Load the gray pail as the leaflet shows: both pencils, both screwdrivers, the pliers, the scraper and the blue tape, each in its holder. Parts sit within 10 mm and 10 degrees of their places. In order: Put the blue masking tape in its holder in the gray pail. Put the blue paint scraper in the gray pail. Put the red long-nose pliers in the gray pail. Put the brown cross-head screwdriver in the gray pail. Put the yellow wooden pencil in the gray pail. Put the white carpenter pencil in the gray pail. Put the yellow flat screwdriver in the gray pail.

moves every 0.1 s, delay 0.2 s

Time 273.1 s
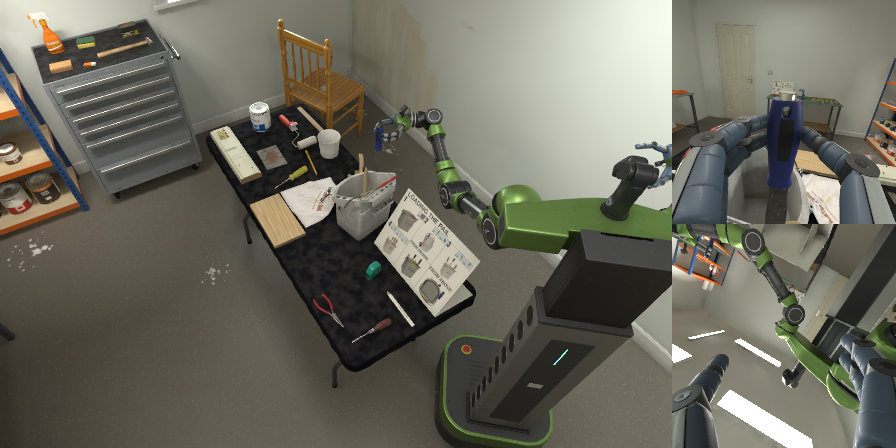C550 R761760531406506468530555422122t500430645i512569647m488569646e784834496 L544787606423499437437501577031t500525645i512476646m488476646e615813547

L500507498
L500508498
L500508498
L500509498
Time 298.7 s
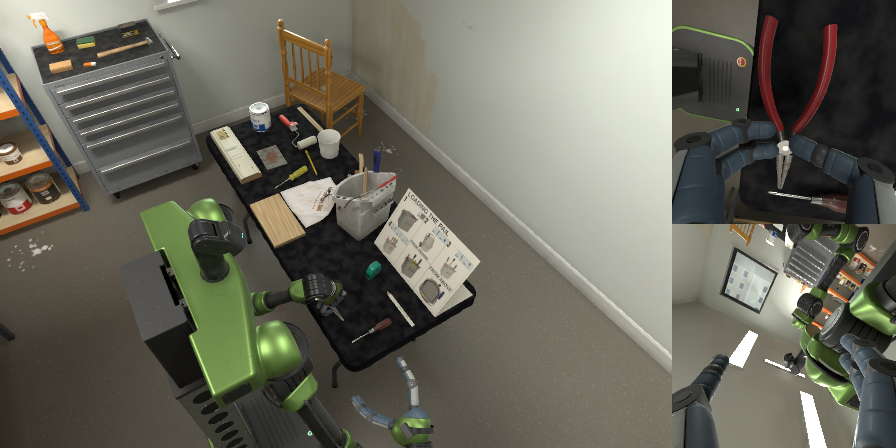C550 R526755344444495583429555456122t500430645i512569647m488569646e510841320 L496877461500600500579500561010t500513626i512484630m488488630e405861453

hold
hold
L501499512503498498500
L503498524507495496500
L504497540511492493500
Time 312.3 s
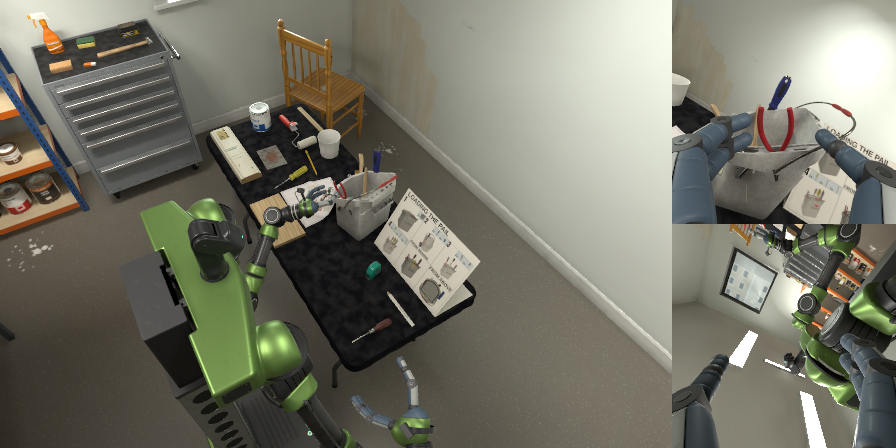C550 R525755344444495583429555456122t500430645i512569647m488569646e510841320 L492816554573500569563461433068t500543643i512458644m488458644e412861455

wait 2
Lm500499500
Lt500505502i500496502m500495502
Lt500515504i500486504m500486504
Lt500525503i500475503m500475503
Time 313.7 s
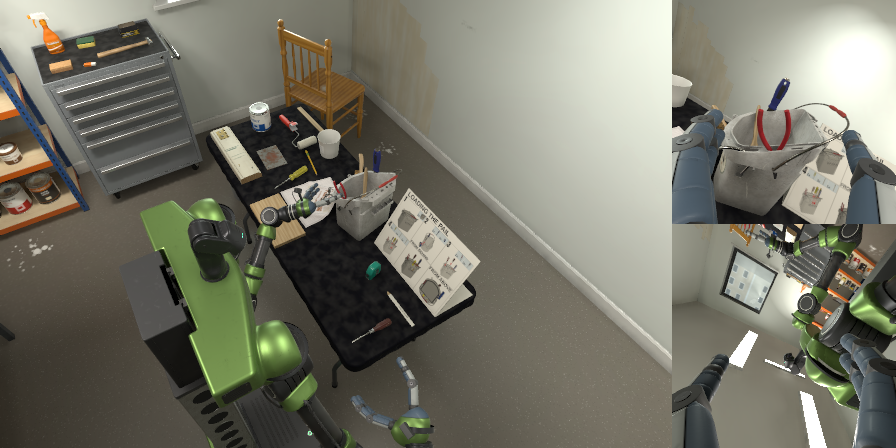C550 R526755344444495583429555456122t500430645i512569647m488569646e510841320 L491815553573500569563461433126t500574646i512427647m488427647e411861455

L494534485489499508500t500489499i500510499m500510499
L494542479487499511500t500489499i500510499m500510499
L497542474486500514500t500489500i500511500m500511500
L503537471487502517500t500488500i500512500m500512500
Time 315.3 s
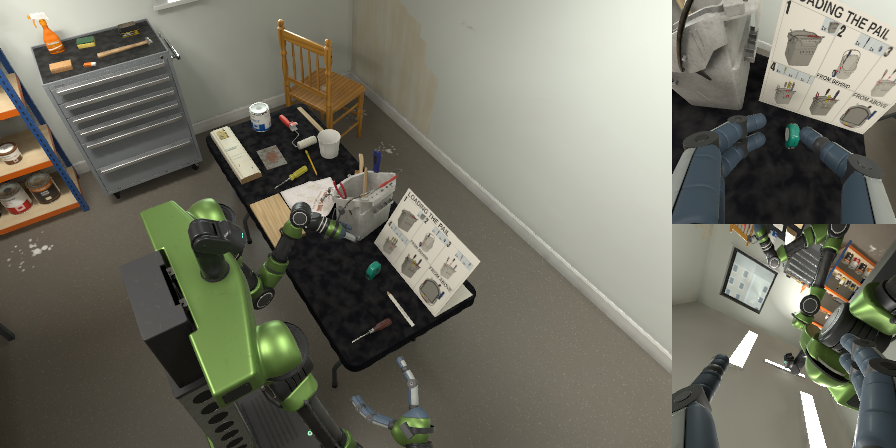C550 R526755344444495583429555456122t500430645i512569647m488569646e510841320 L517832509560574532562483423028t500521643i512476645m488476645e429858468

L523529448488509518500
L523531448489508519500
L523533448490507519500
L523534447491506519500
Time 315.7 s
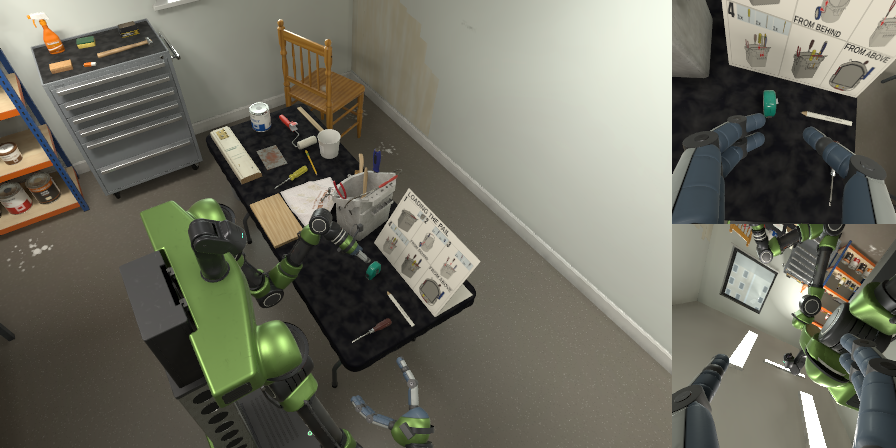C550 R526755344444495583429555456122t500430645i512569647m488569646e510841320 L526842490544589515557485419041t500530645i512471646m488471646e437856467

L522534447492506518500
L522534447493506517500
L522532447495505516500
L522531448497504516500
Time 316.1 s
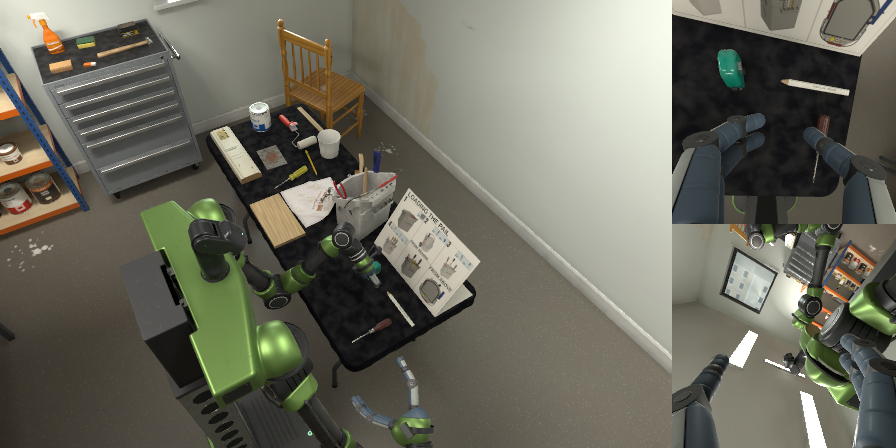C550 R526755344444495583429555456122t500430645i512569647m488569646e510841320 L534854472523597504554490417042t500530645i512471646m488471646e445854464

L519527452498504514500
L516523458499504511500
L512517467499503508500
L509511476500502505500
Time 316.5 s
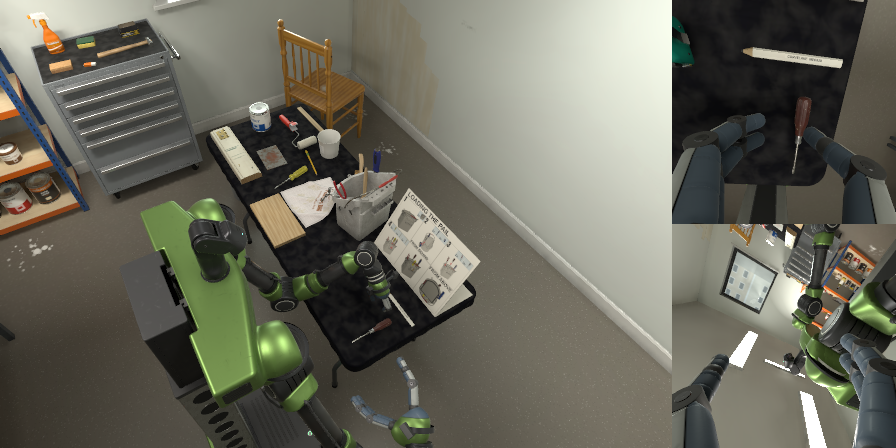C550 R526755344444495583429555456122t500430645i512569647m488569646e510841320 L541865455506600500551497414042t500530645i512471646m488471646e453850459

L504506486500501503500
hold
hold
hold
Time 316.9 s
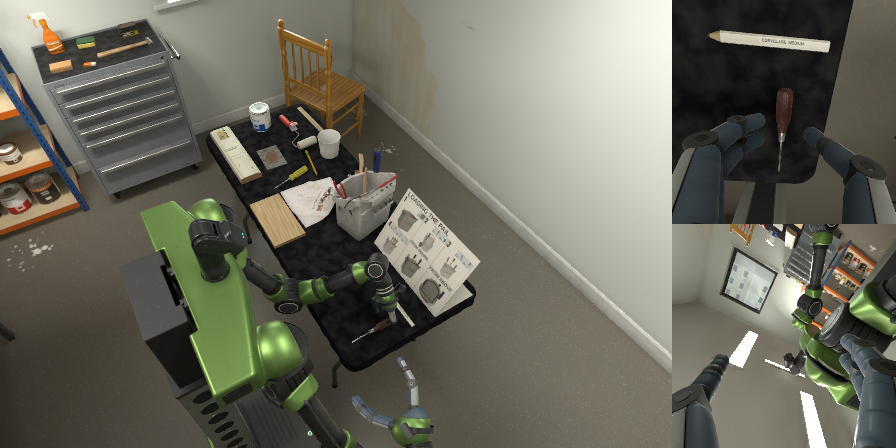C550 R526755344444495583429555456122t500430645i512569647m488569646e510841320 L543868448500600500550500413042t500530645i512471646m488471646e456849457

L499510502499499500500
L500521503
L500532503500498500500
L500534502
L499531501
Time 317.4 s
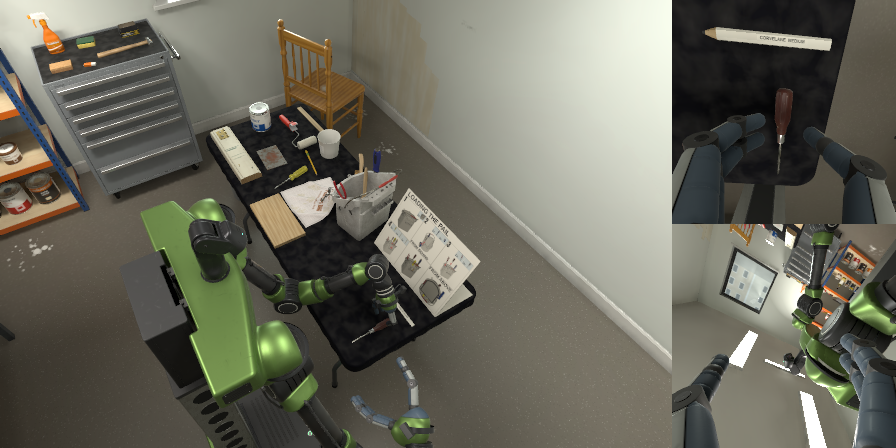C550 R526755344444495583429555456122t500430645i512569647m488569646e510841320 L544872449500600499550499414042t500530645i512471646m488471646e455850457

L499525501
L499518500
L499514500
L499508500
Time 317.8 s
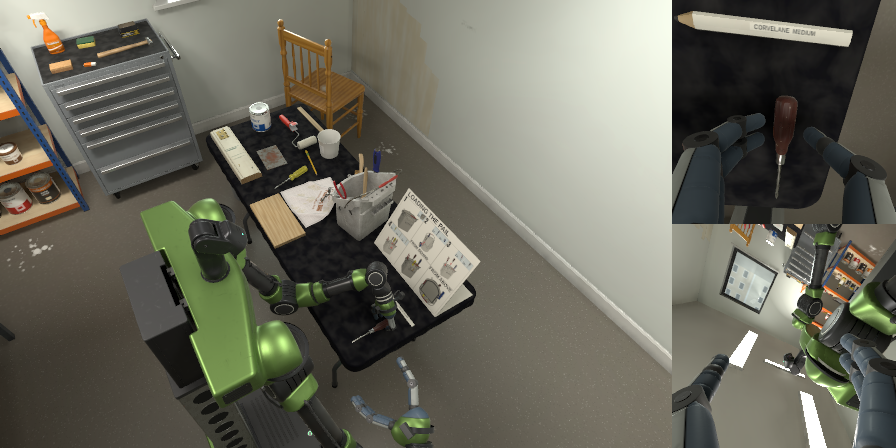C550 R526755344444495583429555456122t500430645i512569647m488569646e510841320 L544882449500600500551500414042t500530645i512471646m488471646e452851457

hold
hold
hold
L498500501t500496500i500504500m500504500
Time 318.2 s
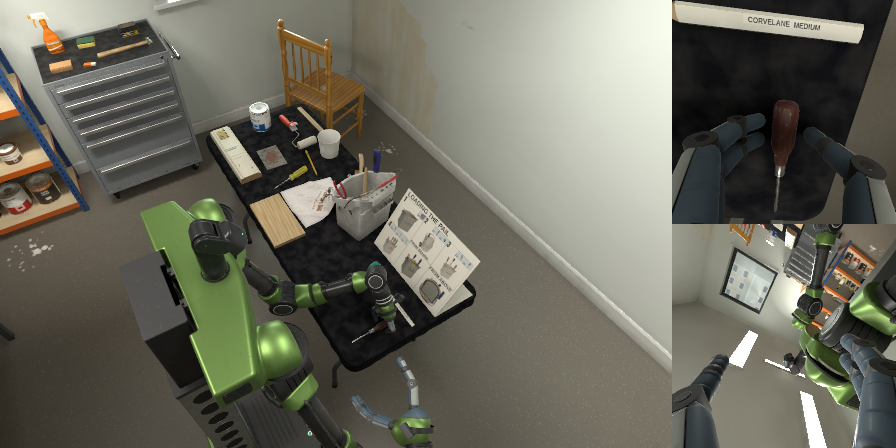C550 R526755344444495583429555456122t500430645i512569647m488569646e510841320 L544885449500600500551500414042t500530645i512471646m488471646e451852457

hold
Lt500496500m500504500
L499500500t500496500i500504500m500504500
Lt500496500i500504500m500504500
Lt500496500m500504500
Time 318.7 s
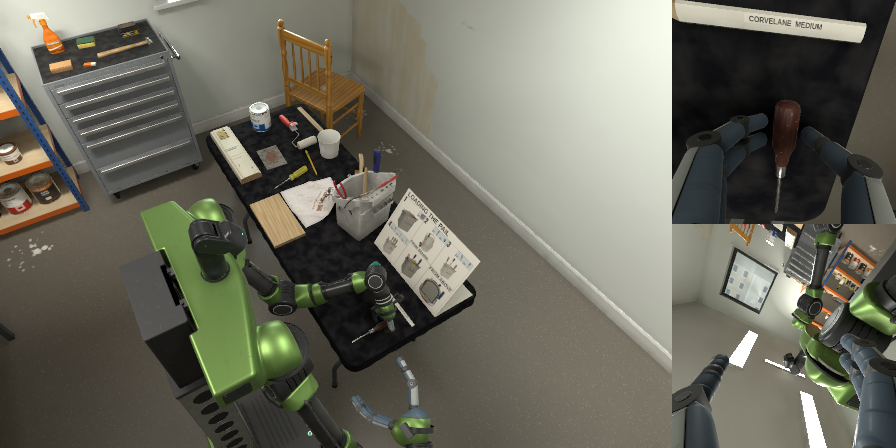C550 R526755344444495583429555456122t500430645i512569647m488569646e510841320 L544886449500600500551500414034t500526645i512475646m488475646e451852457

Lt500496500i500504500m500504500
Lt500496500i500504500m500504500
Lt500496500m500504500
Lt500501500i500499500m500499500
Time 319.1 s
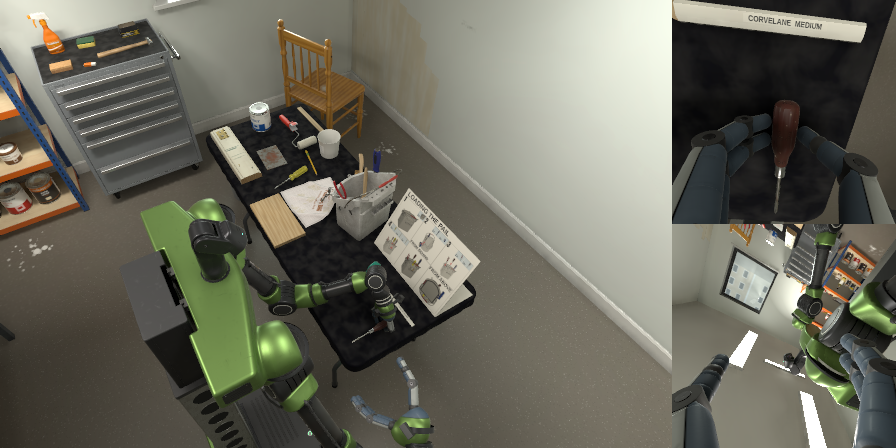C550 R526755344444495583429555456122t500430645i512569647m488569646e510841320 L544886449500600500551500414025t500522645i512479646m488479646e451852457

Lt500493497i500505498m500505498
L499498500t500485494i500511496m500511496
L499494500t500479491i500516494m500516494
L499489500
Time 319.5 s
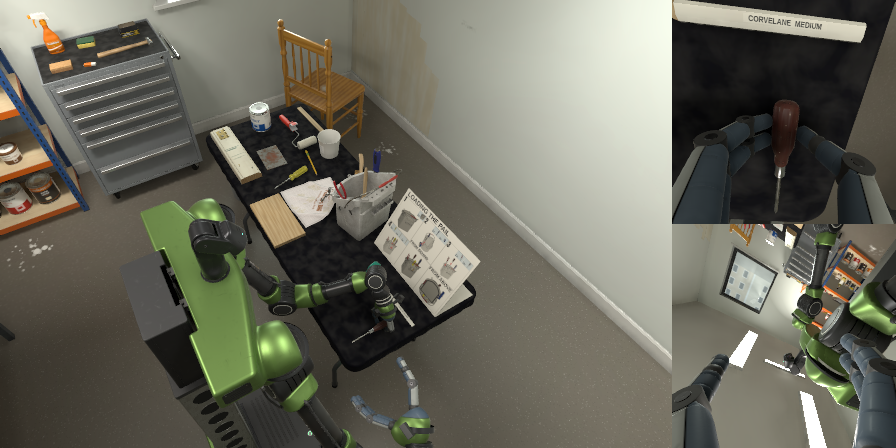C550 R526755344444495583429555456122t500430645i512569647m488569646e510841320 L544886449500600500551500414023t500520645i512480646m488480646e451852457

L499483501t500483493m500516494
L499479501
L499474501i500516494
L499471500
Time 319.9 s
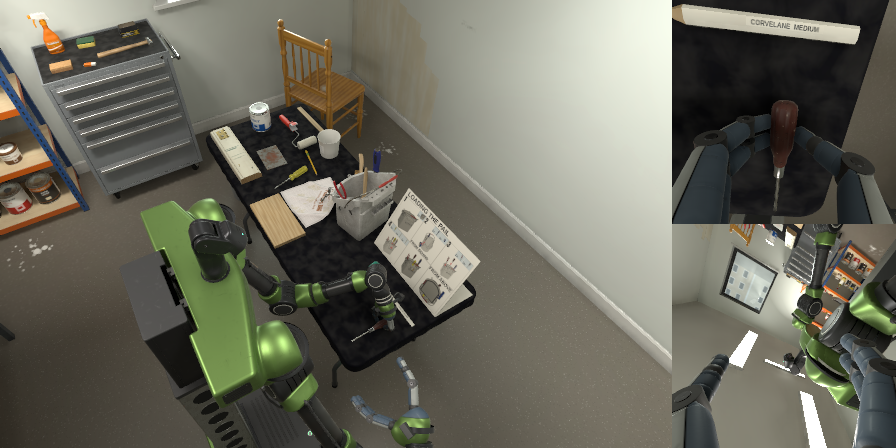C550 R526755344444495583429555456122t500430645i512569647m488569646e510841320 L544882449500600500551500414020t500518644i512480646m488480646e452851457

L499472500
L499477500
L499486500500500501500
hold
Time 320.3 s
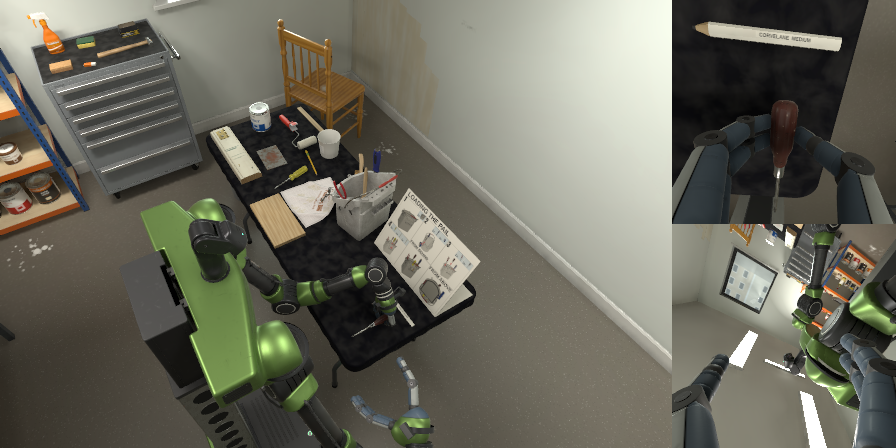C550 R526755344444495583429555456122t500430645i512569647m488569646e510841320 L544873449501600500551500414020t500518644i512480646m488480646e455850457

hold
hold
L500488504502502497500
L503476507504503493500
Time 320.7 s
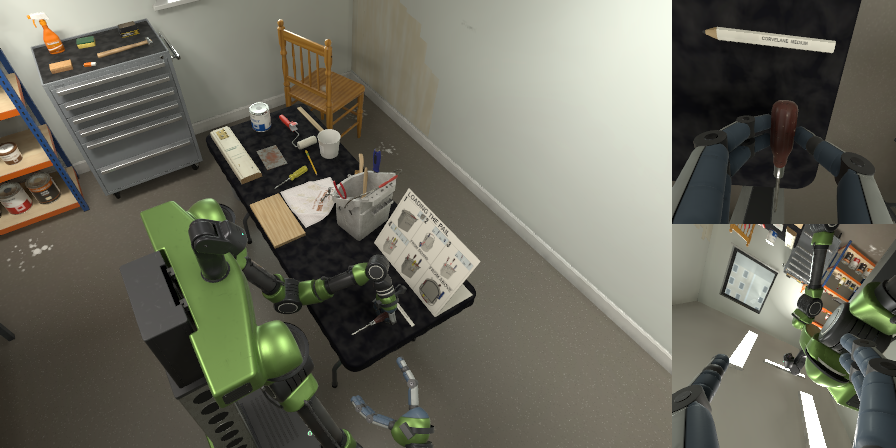C550 R526755344444495583429555456122t500430645i512569647m488569646e510841320 L544871449500600500551500414020t500518644i512480646m488480646e456849457

L508461513506504488500
L511452516506503485500
L515445521506502481500
L518442523504501479500
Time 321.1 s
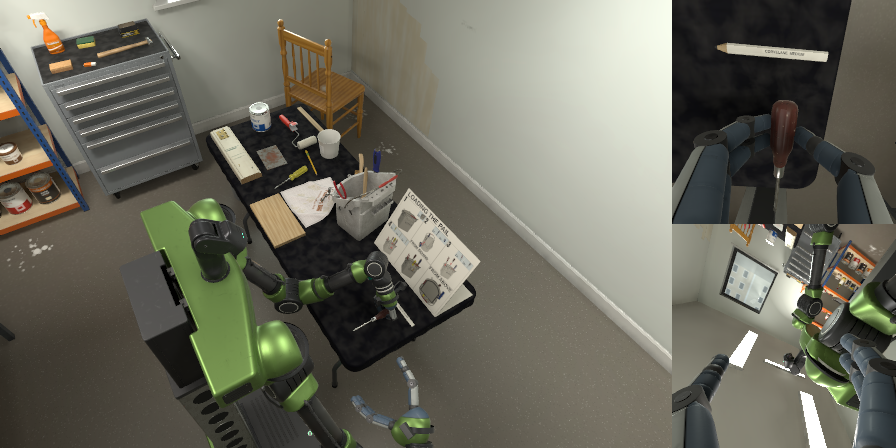C550 R526755344444495583429555456122t500430645i512569647m488569646e510841320 L546862452509600505548500413020t500518644i512480646m488480646e457848458

L519441525503500477500
L519442525502499477500
L517442525502498476500
L516442525502497476500
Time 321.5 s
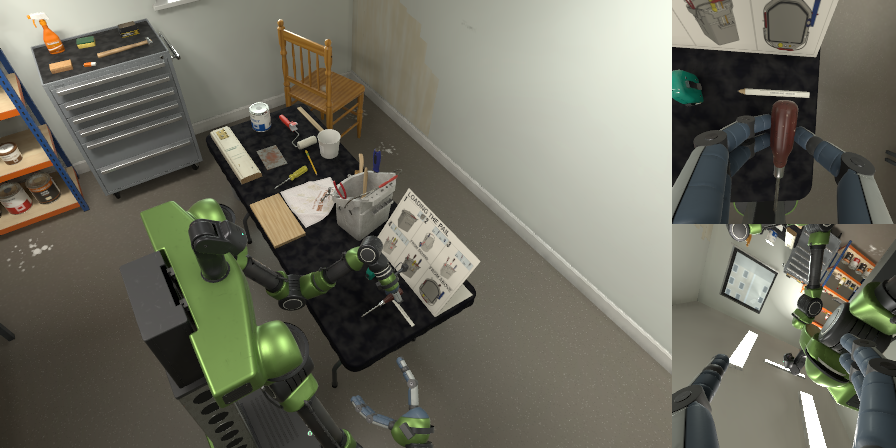C550 R526755344444495583429555456122t500430645i512569647m488569646e510841320 L553843460533594509547492412020t500518644i512480646m488480646e460846461

L514442525502496476500
L512441525502496476500
L510441525502496476500
L508441524502496477500t500484494i500517494m500517494
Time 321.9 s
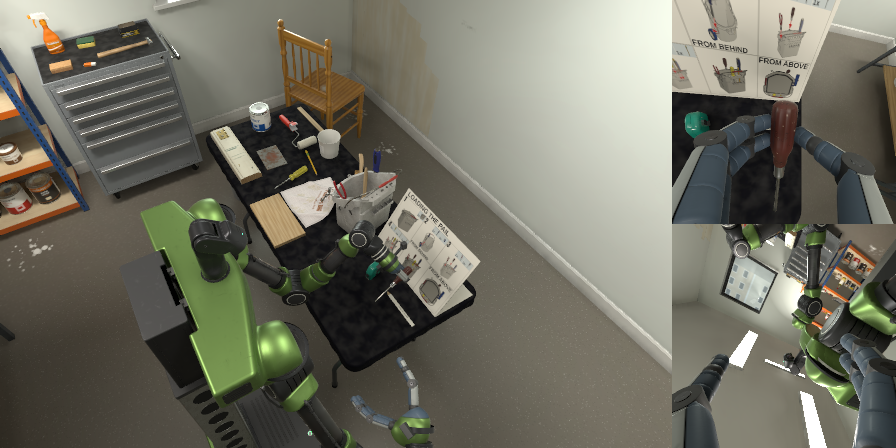C550 R526755344444495583429555456122t500430645i512569647m488569646e510841320 L559823468557581513546481413020t500518644i512480646m488480646e463844465

L506441524502496477500
L505440524502496477500
L503440524503495476500
L502441523503495476500
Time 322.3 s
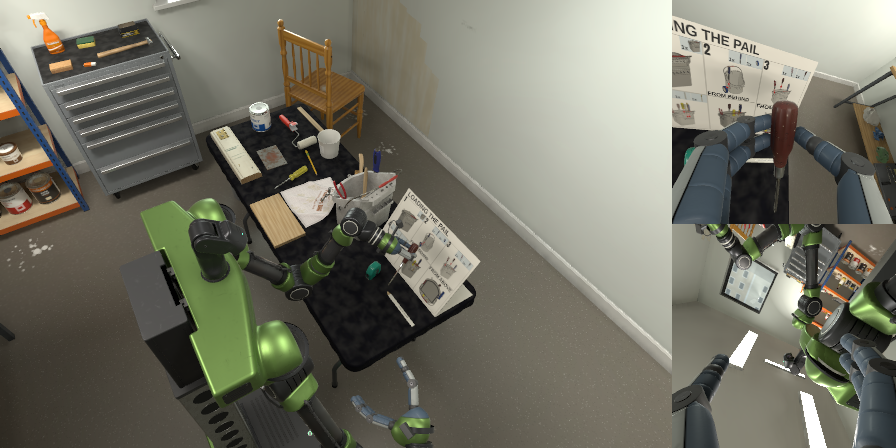C550 R526755344444495583429555456122t500430645i512569647m488569646e510841320 L563802477576562518544471415020t500518644i512481646m488481646e465842469

L501442523503494477500
L501443524503494478500
L501450523502494480500
L501458522502494482500
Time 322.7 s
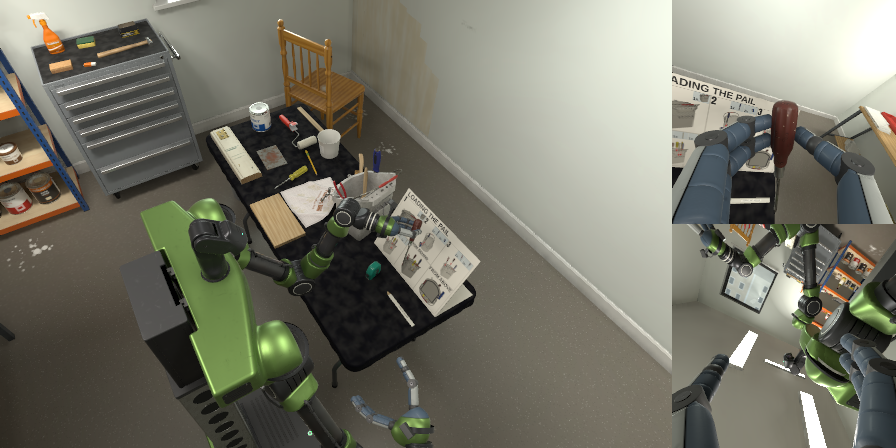C550 R526755344444495583429555456122t500430645i512569647m488569646e510841320 L565781485589538525540463416020t500518644i512481646m488481646e466840472

L501468517501495486500
L501477513501496490500
L500487508
L499494504500499497500
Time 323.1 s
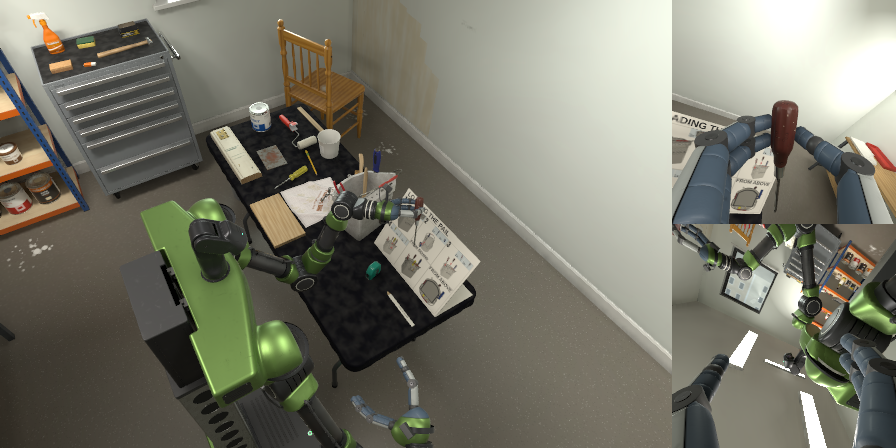C550 R526755344444495583429555456122t500430645i512569647m488569646e510841320 L566767492593520531537457418020t500518644i512481646m488481646e468838475

hold
hold
hold
hold
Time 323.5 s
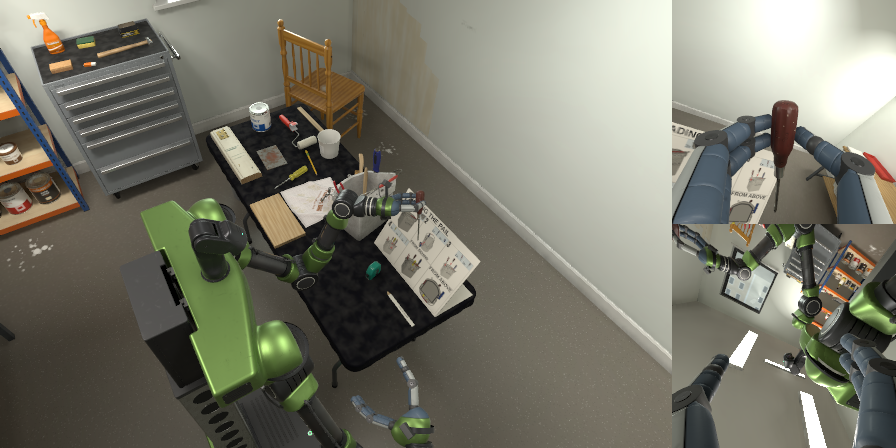C550 R526755344444495583429555456122t500430645i512569647m488569646e510841320 L566764494593516533537456418020t500518644i512481646m488481646e468838475

hold
B500505500
B500515500
B501527500
B501537499
B502546499
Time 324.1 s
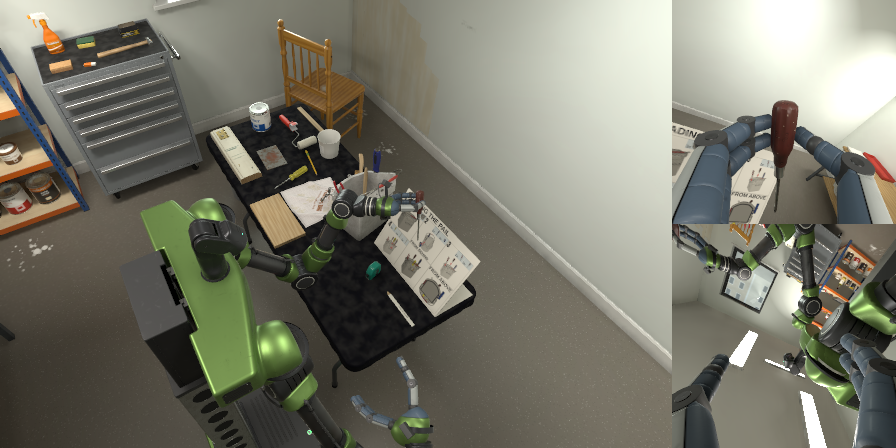C550 R524756346444494583429555456122t500430645i512569647m488569646e507841325 L565764495593516533537456418020t500518644i512481646m488481646e465838480

B502555499
Lt500485495m500517493 B502562500
B502566500
B502569499
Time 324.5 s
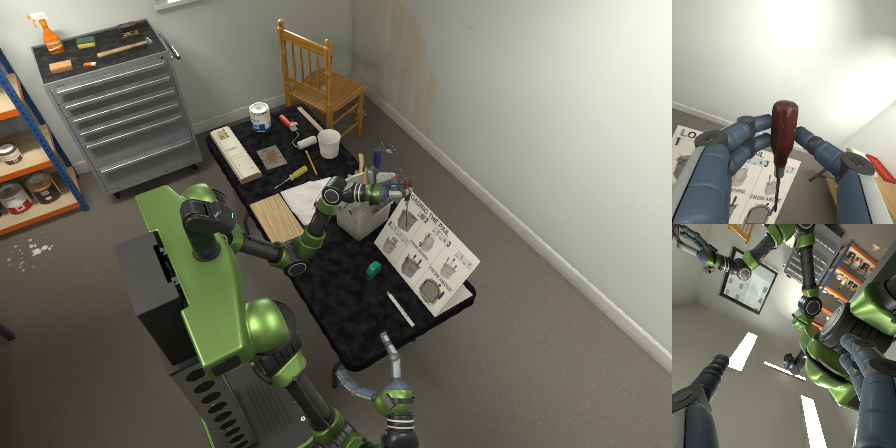C550 R514755365444495583429555456122t500430645i512569647m488569646e497841343 L555764514593516533537456418020t500518644i512481646m488481646e455838499

B502571499
B502571499
B502569500
B502565500
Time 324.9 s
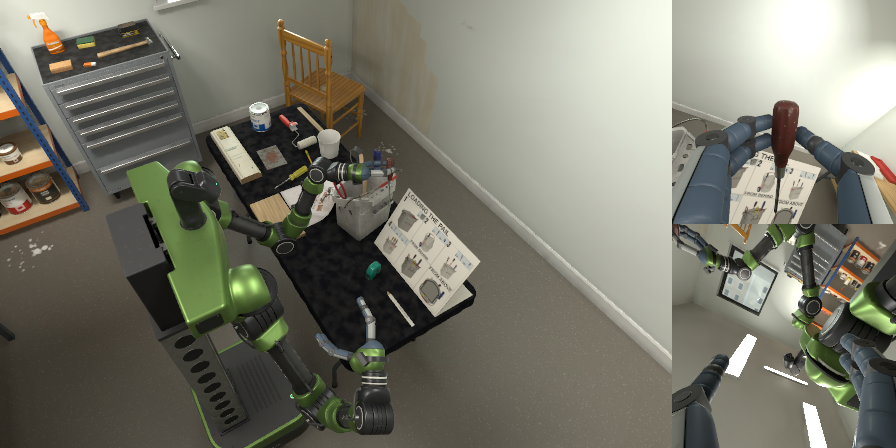C550 R500755390445495583429555456122t500430645i512569647m488569646e483841368 L541764539593516532536456418020t500519644i512481646m488481646e441838524

B502559500
B502552499
B502544499
B501534499
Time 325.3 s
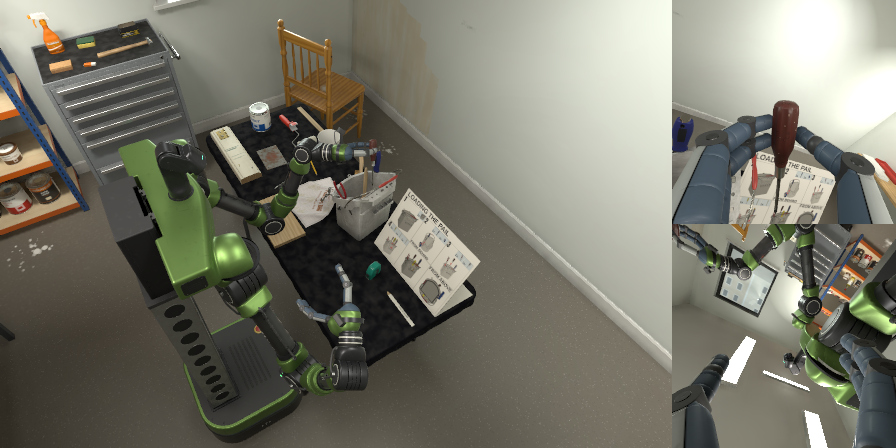C550 R488755413445495583429555456122t500430645i512569647m488569646e471841390 L529764562593516532536455418020t500519644i512481646m488481646e430838545

B501523500
B500512500
hold
hold
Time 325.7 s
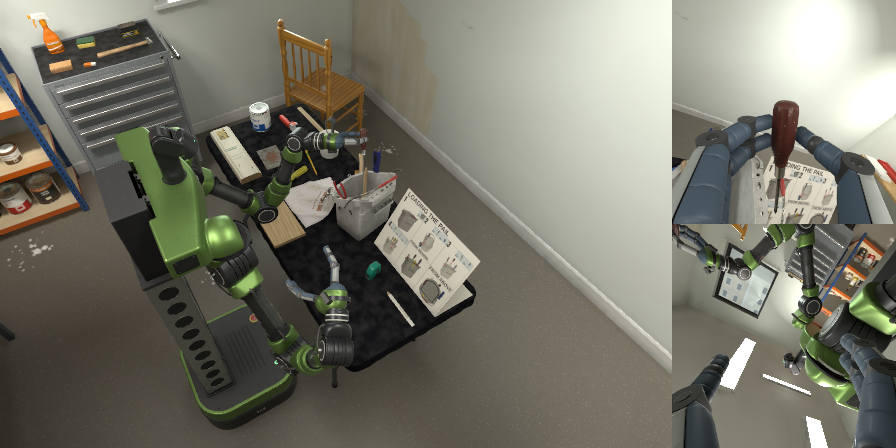C550 R481755425445495583429555456122t500430645i512569647m488569646e466841400 L522764574593516532536455418020t500519644i512481646m488481646e425838555

hold
hold
hold
hold
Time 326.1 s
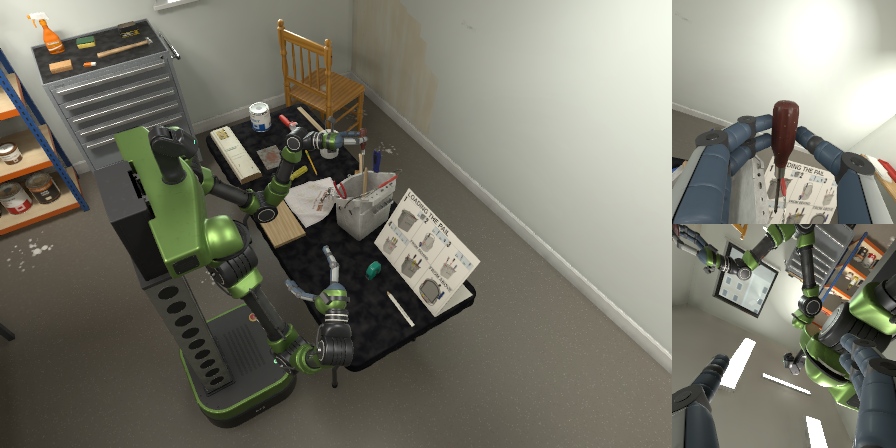C550 R482755423445494583429555457122t500430645i512569647m488569646e466841399 L523764572593516532536456418020t500519644i512481646m488481646e425838555

hold
hold
hold
hold
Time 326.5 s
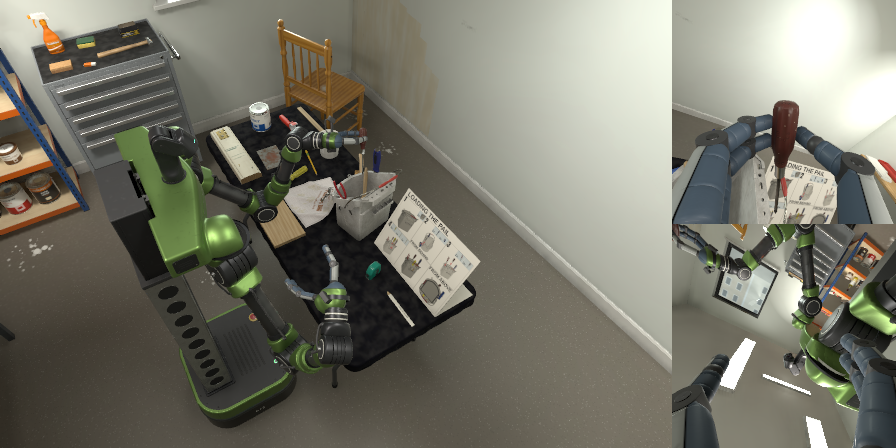C550 R482755424445495583429555456122t500430645i512569647m488569646e466841400 L523764573593516532536456418020t500519644i512481646m488481646e425838555

hold
L498505510502498500500
L498513520503496500500
L498522533506493500500
